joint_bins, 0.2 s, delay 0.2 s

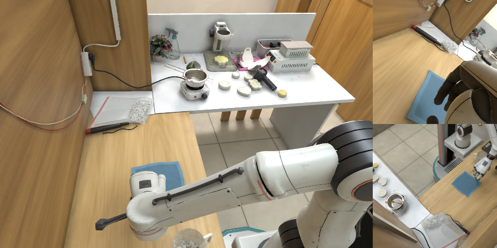R joints 12 4 127 -73 62 97, 479 -246 61, 1 -11 -99, 2 -99 11, 12, tips 24 43 154, 24 91 157, 8 61 105, -14 57 94, -30 55 85. Torso joints 348. Camera 433 153 809, -16 -70 -69, -98 17 5

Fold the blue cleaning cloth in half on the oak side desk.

126 130 128 127 127 132 22 128 128 128 128 128 128 128 128 128 128 128 128 128 128 128 128
